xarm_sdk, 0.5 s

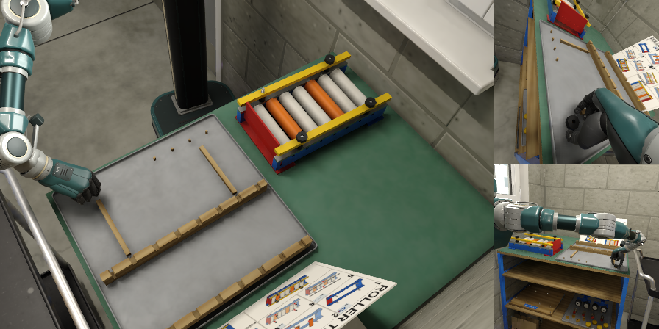R 544 -491 26, -1 0 -100, 48 88 0, 22, tips 15 21 125, 15 73 126, 6 44 74, -10 40 66, -22 39 60. Base. Camera 1144 -377 1013, -45 25 -86, 41 91 5
arm.set_servo_cartesian([544.2, -491.4, 26.2, -180.0, -0.5, 151.3])
arm.set_gripper_position(194)
arm.move_thumb(14.8, 21.2, 124.9)
arm.move_index(15.2, 72.7, 125.6)
arm.move_middle(6.0, 43.5, 74.3)
arm.move_ring(-9.7, 40.5, 66.4)
arm.move_little(-21.7, 39.5, 59.5)
base.move(0.0, 0.0, 0.0)

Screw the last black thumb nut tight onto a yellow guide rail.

arm.set_servo_cartesian([544.1, -491.3, 21.0, -180.1, 0.0, 150.7])
arm.set_gripper_position(0)
arm.move_thumb(15.8, 34.8, 123.0)
arm.move_index(15.9, 59.7, 123.8)
arm.move_middle(6.1, 43.5, 72.3)
arm.move_ring(-9.8, 40.5, 64.4)
arm.move_little(-20.7, 39.5, 58.5)
base.move(-0.1, -0.1, 0.0)
